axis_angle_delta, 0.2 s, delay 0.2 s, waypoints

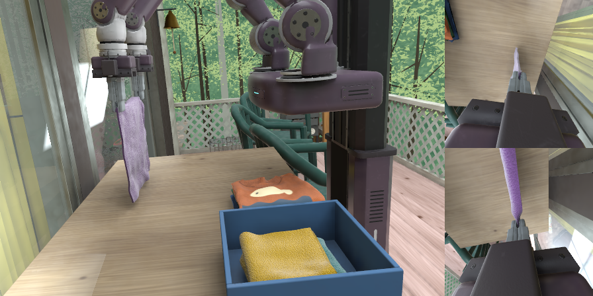R 484 -158 275, 6 1 -100, 100 -4 6, 4. L 502 64 272, 5 1 -100, 100 -8 5, 4. Base. Camera 300 941 373, -6 -96 -26, -99 8 -8

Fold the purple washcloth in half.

right position: 1.5 -3.5 0.6; rotation: -0.33 -0.10 0.94 2.2; gripper: 0.0
left position: -0.3 -3.2 0.4; rotation: -0.12 -0.09 0.99 4.4; gripper: 0.0
base: 0.0 0.0 0.0
